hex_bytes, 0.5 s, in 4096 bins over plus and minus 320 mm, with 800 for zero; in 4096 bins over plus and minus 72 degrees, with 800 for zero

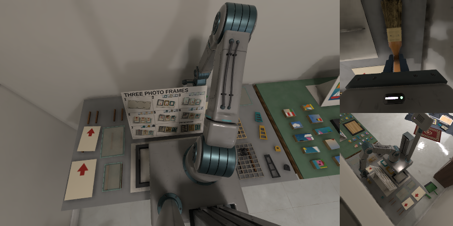R 173 781 539, 1 100 0, -7 0 100, 16. Base. Head -6 62. Camera 797, 0 88 47, 100 0 0

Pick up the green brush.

80180282F800800800A27800800800800800
